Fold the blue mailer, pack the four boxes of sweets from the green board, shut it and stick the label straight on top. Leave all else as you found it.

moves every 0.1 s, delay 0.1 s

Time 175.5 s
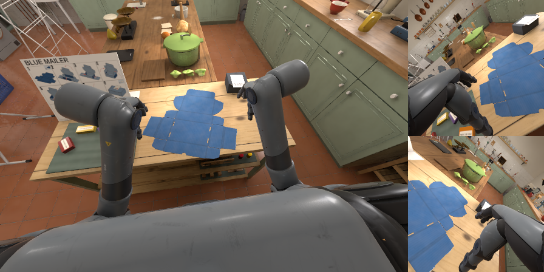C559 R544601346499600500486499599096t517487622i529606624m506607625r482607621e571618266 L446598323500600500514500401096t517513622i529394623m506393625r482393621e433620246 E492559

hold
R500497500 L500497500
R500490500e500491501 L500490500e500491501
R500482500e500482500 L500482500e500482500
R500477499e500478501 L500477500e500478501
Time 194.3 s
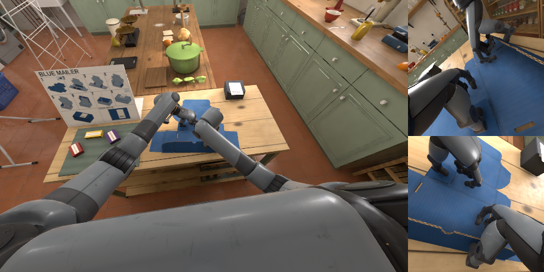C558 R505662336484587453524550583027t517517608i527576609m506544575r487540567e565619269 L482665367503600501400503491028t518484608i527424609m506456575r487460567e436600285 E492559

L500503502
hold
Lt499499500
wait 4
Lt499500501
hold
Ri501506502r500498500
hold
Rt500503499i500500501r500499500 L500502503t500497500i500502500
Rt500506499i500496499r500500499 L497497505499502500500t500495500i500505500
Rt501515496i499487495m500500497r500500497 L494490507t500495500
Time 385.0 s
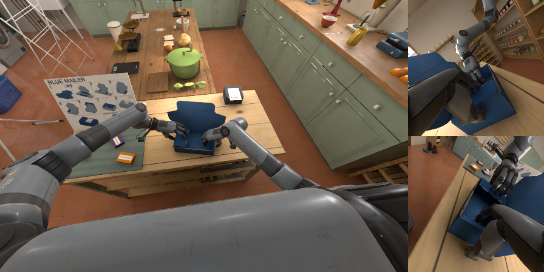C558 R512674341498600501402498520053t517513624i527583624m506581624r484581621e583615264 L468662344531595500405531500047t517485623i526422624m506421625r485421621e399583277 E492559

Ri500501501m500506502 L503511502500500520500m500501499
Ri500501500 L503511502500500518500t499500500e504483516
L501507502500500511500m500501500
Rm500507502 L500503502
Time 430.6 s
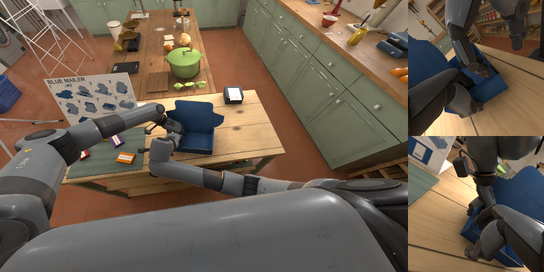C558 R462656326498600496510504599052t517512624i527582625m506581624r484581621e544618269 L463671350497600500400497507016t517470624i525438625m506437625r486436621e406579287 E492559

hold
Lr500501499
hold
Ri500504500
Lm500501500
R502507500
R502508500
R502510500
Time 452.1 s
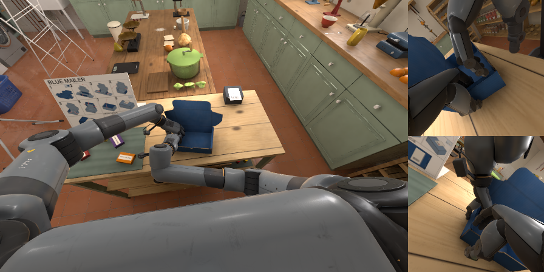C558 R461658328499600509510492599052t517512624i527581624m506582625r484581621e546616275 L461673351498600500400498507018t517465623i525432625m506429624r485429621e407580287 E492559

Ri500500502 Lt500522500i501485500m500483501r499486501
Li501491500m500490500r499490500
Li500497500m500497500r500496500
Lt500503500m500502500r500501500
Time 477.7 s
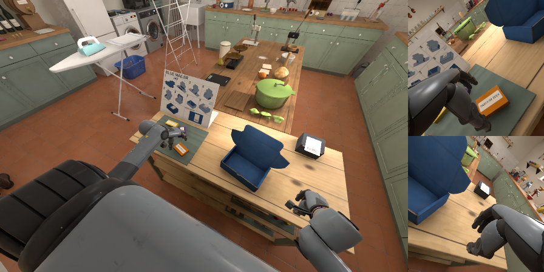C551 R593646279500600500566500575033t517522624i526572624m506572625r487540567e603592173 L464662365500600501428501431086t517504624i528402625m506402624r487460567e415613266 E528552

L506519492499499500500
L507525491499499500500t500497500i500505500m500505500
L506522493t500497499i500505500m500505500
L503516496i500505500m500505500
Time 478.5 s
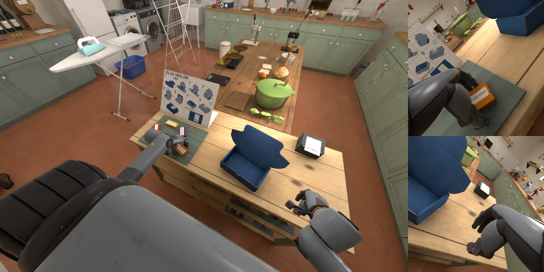C551 R593646279500600500566500575033t517522624i526572624m506572625r487540567e603592173 L467674361500600500429500430064t517495624i527414625m506414624r487460567e418615263 E528552

Lt500495500i500505500m500505500
Lt500495500i500505500m500505500
Lt500495500i500505500m500505500
Lt500495500i500505500m500505500
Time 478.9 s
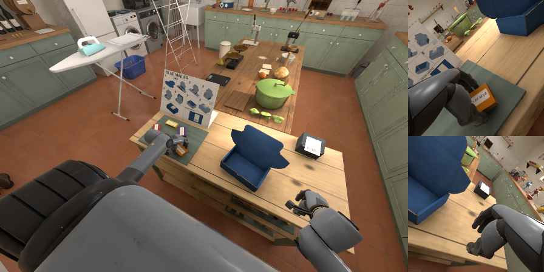C551 R593646279500600500566500575033t517522624i526572624m506572625r487540567e603592173 L467674361500600500429500430053t517490624i527420625m506420625r487460567e418615263 E528552

Li500502500m500502500
Lt501487499i500505499m500504498r500500498
Lt501479498i499508499m500508498r500500497
Lt501478497i499509499m500509498r500500497
Lt501478497i499512499m500511498r500500497
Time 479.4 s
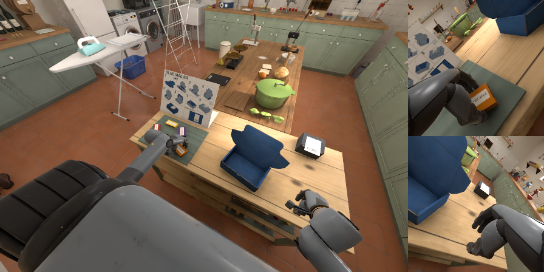C551 R593646279500600500566500575033t517522624i526572624m506572625r487540567e603592173 L467674361500600500429500430050t517487624i526421625m506421624r487460564e418615263 E528552

Li499512498m500512497r500500497
Lr500500497
Lr500500497
L500500500
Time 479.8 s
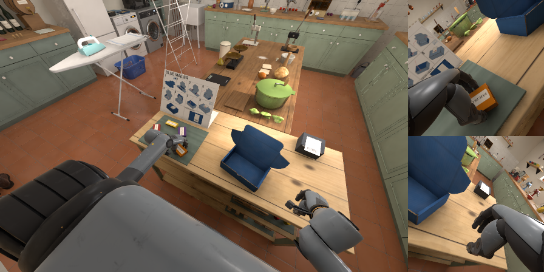C551 R593646279500600500566500575033t517522624i526572624m506572625r487540567e603592173 L467674361500600500429500430049t516488624i526422625m506421624r487460560e418615263 E528552

Lm500511498r500499497
L500498500
L500495500
L501486500t502478496r500499499
L502474500
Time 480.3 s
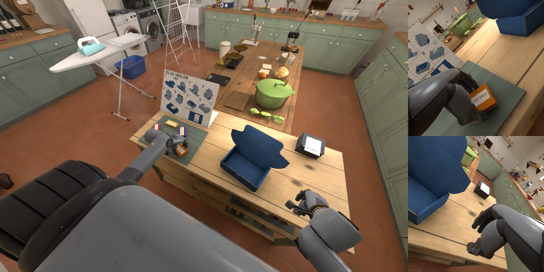C551 R593646279500600500566500575033t517522624i526572624m506572625r487540567e603592173 L467671361500600500429500430049t516488624i526422625m506421625r487459557e418615263 E528552

L513470499
L531476496
L544483493500499500500
L549487492
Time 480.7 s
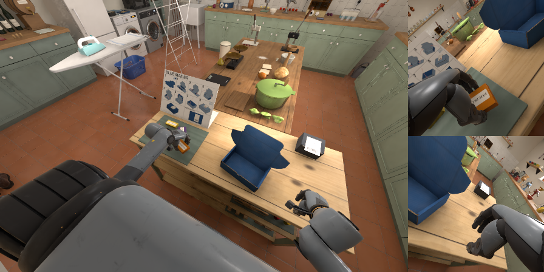C551 R593646279500600500566500575033t517522624i526572624m506572625r487540567e603592173 L476661360500600500429500430049t516488623i526422625m506421625r487458557e421616265 E528552

L551490490500499500500e527513504
L550491488
L549490485500499500500
L549490484
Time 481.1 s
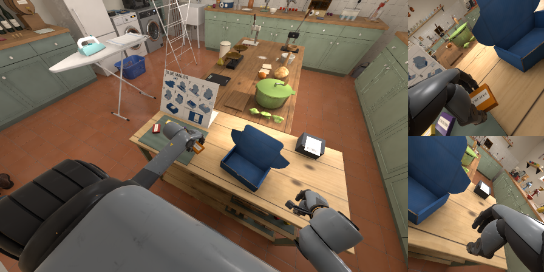C551 R593646279500600500566500575033t517522624i526572624m506572625r487540567e603592173 L497657355500600500430500428049t516488623i526422625m506421625r487458557e432621266 E528552

L548492482
L547493481500499500500
L547493479e521504505
L547493477e516502509
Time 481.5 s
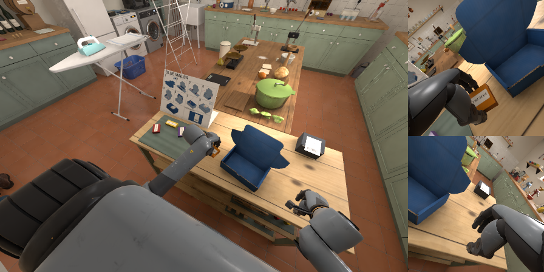C551 R593646279500600500566500575033t517522624i526572624m506572625r487540567e603592173 L521653346500600500431500427049t516488623i526422625m506421625r487458557e442624267 E528552

L545495476500499500500e513500513
L544496475t503477497r500499500e513500515
L544497473e513499518
L543498472500499499500e514498520
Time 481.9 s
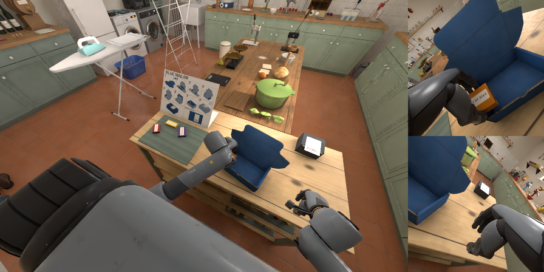C551 R593646279500600500566500575033t517522624i526572624m506572625r487540567e603592173 L538651337500600500432500426049t517488623i526422625m506422625r486458557e448624274 E528552

L542500470e517497519
L541501469e518495521
L538506474499500500500e518493525
L531514485499499500500e517494521
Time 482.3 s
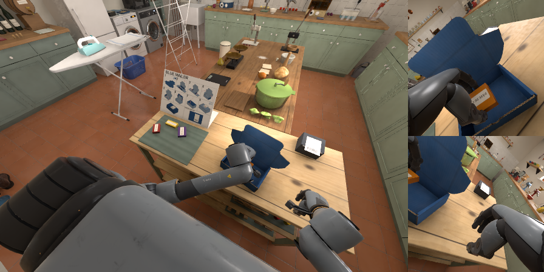C551 R593646279500600500566500575033t517522624i526572624m506572625r487540567e603592173 L556652324500600500433500426049t517488624i526422625m506422625r486457557e456622283 E528552

L521515494e513495514
L509507498
hold
hold
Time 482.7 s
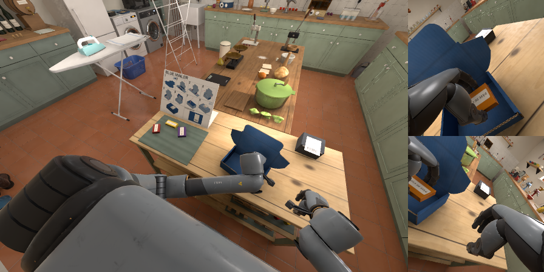C551 R593646279500600500566500575033t517522624i526572624m506572625r487540567e602592173 L564656321500600499434499425049t517488624i526422625m506422625r486457557e459620287 E528552

hold
hold
hold
L500500501
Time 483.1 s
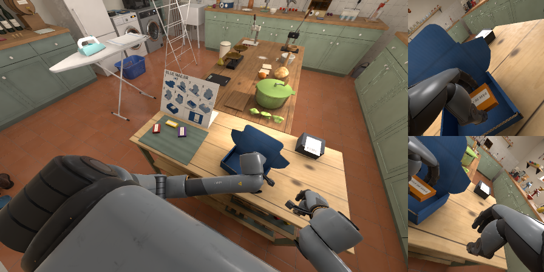C551 R593646279500600500566500575033t517522624i526572624m506572625r487540567e602592173 L564656321500600499434500425049t517488624i526422625m506422625r486457557e459620287 E528552

L500500501
hold
hold
L503511502
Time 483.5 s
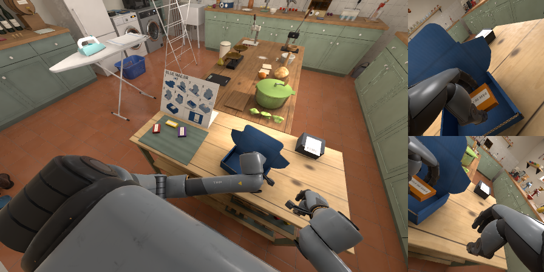C551 R593646279500600500566500575033t517522624i526572624m506572625r487540567e603592173 L564656321500600499434500425049t517488624i526422625m506422625r486457557e459620287 E528552

L505521503
L504525502e501498506
L502526501e498496512
L500527500e499498507
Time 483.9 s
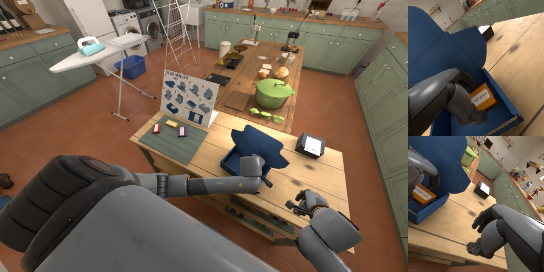C551 R593646279500600500566500575033t517522624i526572624m506572625r487540567e602592173 L565668322500600499434499425049t517488624i526422625m506422625r486457557e460619289 E528552

L499525500e501500500
L499518500e501501498
L500511499e501500498
Le501500499
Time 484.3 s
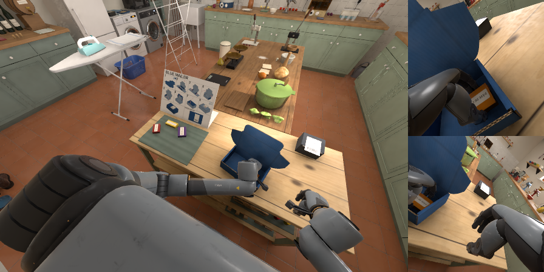C551 R593646279500600500566500575033t517522624i526572624m506572625r487540567e603592173 L566675322500600499434500425049t517488624i526422624m506422625r486457557e460620289 E528552

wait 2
L500502500
Lt501483498i500508499m500508498
L500501500t500494500i500503500m500503500
L500500500t500501500i500499500m500499500
Lt500501500i500499500m500499500
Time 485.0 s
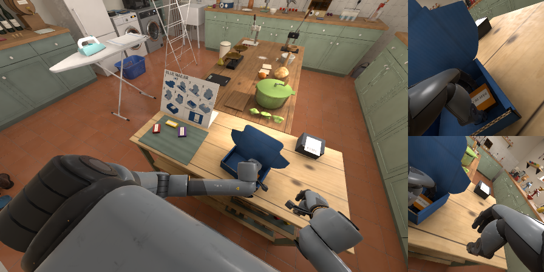C551 R593646279500600500566500575033t517522624i526572624m506572625r487540567e603592173 L566675322500600499434500425051t517489624i526422625m506421625r486457557e460620289 E528552

Lt500501500i500498500m500498500
L499499500t500502500i500498500m500498500
L500496500t500505500i501494500m500494500r500501501
L500489500t500509500i501489500m500489500r500501505
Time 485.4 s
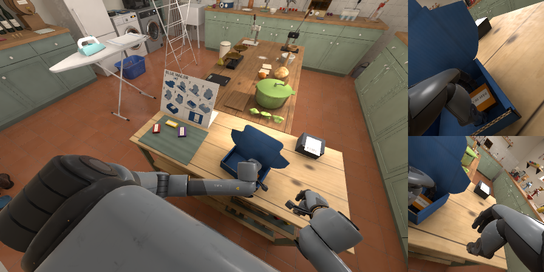C551 R593646279500600500566500575033t517522624i526572624m506572625r487540567e603592173 L566674322500600499434500425061t517494624i527416625m506416625r487458558e460620289 E528552

L500481499t500513500i501485500m500485500r500502506
L498468498t500509500r500502506
L495458497r500501505
L483461499500501500500i500498500m500498500
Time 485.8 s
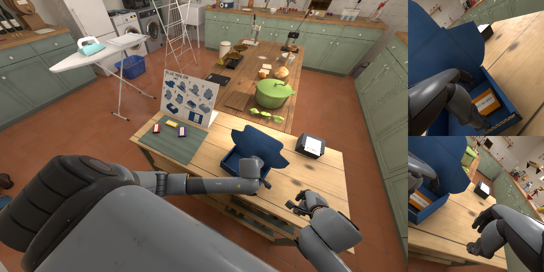C551 R593646279500600500566500575033t517522624i526572624m506572625r487540567e602592173 L564659321501600499434500425085t517504624i528403625m506403625r487460565e458619290 E528552

L471470503500504501500r500500502e473497507
L463484516500506501500e464493512
L460495529500508500500
L459500535500509500500
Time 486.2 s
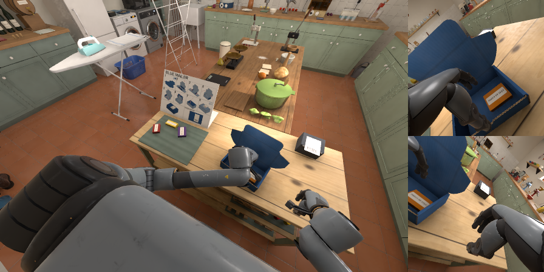C551 R593646279500600500566500575033t517522624i526572624m506572625r487540567e603592173 L548653330500600500426500432086t517504624i528402625m506402625r487460566e444617294 E528552

L458501536500509500500
L459500536500509500500
L460500535500509500500
L460501535500509500500
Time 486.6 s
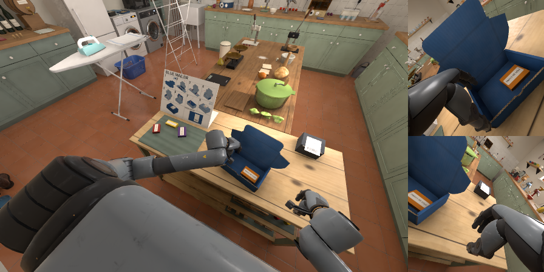C551 R593646279500600500566500575033t517522624i526572624m506572625r487540567e603592173 L532653343500600500419500442086t517504624i528402625m506402625r487460566e427608299 E528552

L459501535500508500500
L459501535500508500500
L459501535500509500500
L459501536500509500500
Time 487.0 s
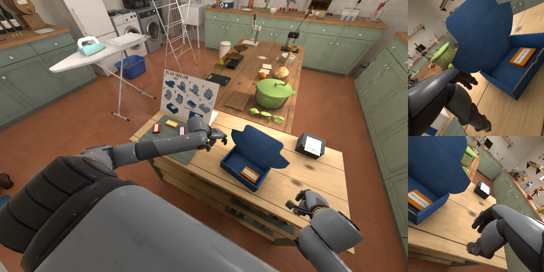C551 R593646279500600500566500575033t517522624i526572624m506572625r487540567e603592173 L515654358500600500411500454086t517504624i528402625m506402625r487460566e415596304 E528552

L460501535500508500500
L460501535500508500500
L459501535500509500500
L460501535499509500500
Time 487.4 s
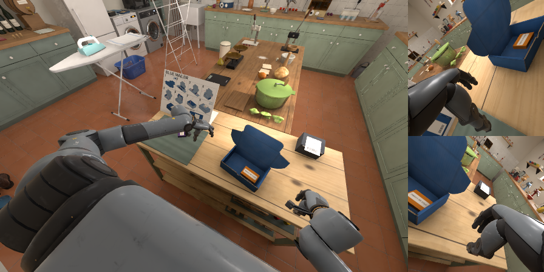C551 R593646279500600500566500575033t517522624i526572624m506572625r487540567e603592173 L497655373500600500406500466086t517504624i528402625m506402625r487460566e410584309 E528552

L459502535499509501500
L459502535500509500500
L460502534500509500500
L461502533500509500500
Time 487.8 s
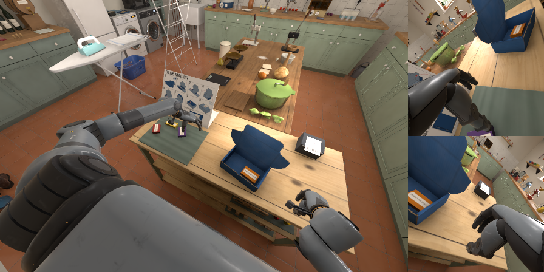C551 R593646279500600500566500575033t517522624i526572624m506572625r487540567e603592173 L477656391500600499402500480086t517504624i528402625m506402625r487460566e413582313 E528552

L462503532500509501500
L469512525500507501500
L479519517500505500500
L489515508
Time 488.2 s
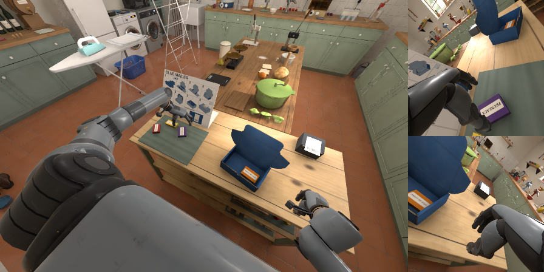C551 R593646279500600500566500575033t517522624i526572624m506572625r487540567e603592173 L466660400501600499401501489086t517504624i528402625m506402625r487460566e424584319 E528552

hold
L499501500
hold
hold
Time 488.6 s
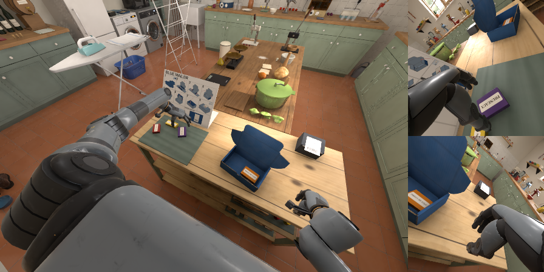C551 R593646279500600500566500575033t517522624i526572624m506572625r487540567e603592173 L465662401500600499401500490085t517504624i528402625m506402625r487460566e426585321 E528552

L499513495500501501500t500498500i500503500m500502500
L498524490500502501500t500496500i500505500m500504500
L499525490t500496500i500505500m500504500
L500518494t500496500i500504500m500505500
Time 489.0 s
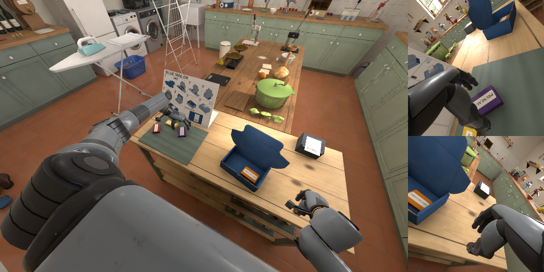C551 R593646279500600500566500575033t517522624i526572624m506572625r487540567e603592173 L465669398499600499400499492078t517501624i528407625m506406625r487460566e427587319 E528552

L500514496t500496500i500505500m500505500
L501509499t500496500i500505500m500505500
L500504500t500497500i500505500m500505500
L500501500t500497500i500505500m500505500
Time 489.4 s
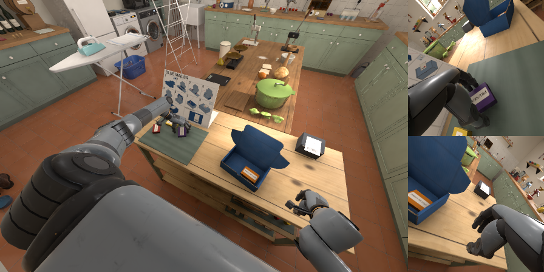C551 R593646279500600500566500575033t517522624i526572624m506572625r487540567e603592173 L465674397499600499400499492067t517496624i527413625m506412625r487460566e429589319 E528552

Lt500497500i500505500m500505500
Lt500496500i500505500m500505500
Li500505500m500505500
Lt500496500i500505500m500505500
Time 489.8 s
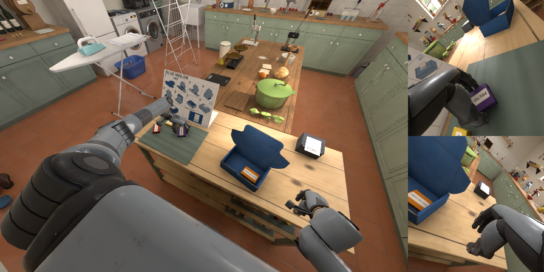C551 R593646279500600500566500575033t517522624i526572624m506572625r487540567e603592173 L465674397499600499400499492056t517492624i527420625m506419625r487460566e429589319 E528552

Lt500496500i500505500m500505500
Lt500496500i500505500m500506500
Lt500498500i500501500m500502500
Lt500489499i500504499m500504498r500500498
Lt501480498i499508499m500508498r500500497
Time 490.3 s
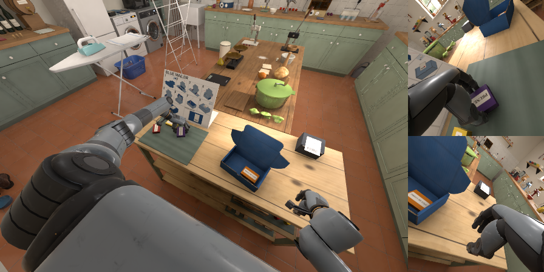C551 R593646279500600500566500575033t517522624i526572624m506572625r487540567e603592173 L465674397499600499400499492051t517490624i526422625m506422625r487460566e429589319 E528552

Lt501478497i499510498m500510497r500500497
Lt501477497i499512498m500512497r500500497
Lr500500497
Lr500500497
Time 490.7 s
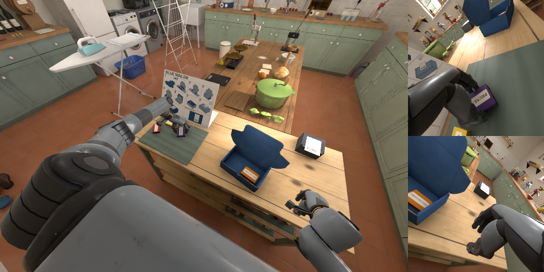C551 R593646279500600500566500575033t517522624i526572624m506572625r487540567e603592173 L465674397499600499400499492049t516489624i526423624m506423625r487460562e429589319 E528552

Lr500500497
hold
L500499499t502478497r500499498
hold
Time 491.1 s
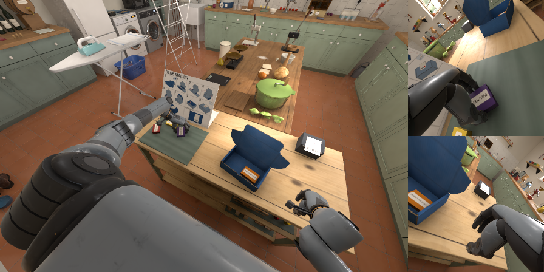C551 R593646279500600500566500575033t517522624i526572624m506572625r487540567e603592173 L465674397499600499400499492049t516489624i526423624m506423625r487460559e429589319 E528552

hold
Lr500499499
hold
L501498500
L501495500
L501485500
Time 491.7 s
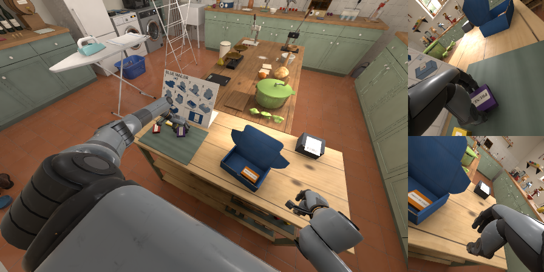C551 R593646279500600500566500575033t517522624i526572624m506572625r487540567e603592173 L465673397499600499400499492049t516489624i526423624m506423625r487458557e428589319 E528552

L502472498t503477496r500499499e478487496
L511469491500497500500
L527477479500492500500
L538486470500489499500
